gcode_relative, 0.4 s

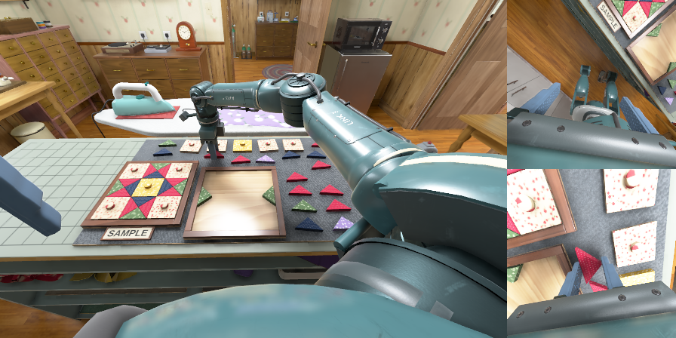R 618 -243 50, -1 0 -100, 82 -58 0, 36. L 269 106 332, 0 0 -100, 0 -100 0, 110. Base. Head -35 43. Camera 97 -48 469, 60 -42 -68, -58 -82 0

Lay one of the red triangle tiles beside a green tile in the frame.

T1 G91 G1 X-60.6 Y36.5 Z21.1 A0.0 B-0.1 C0.5 S32.3
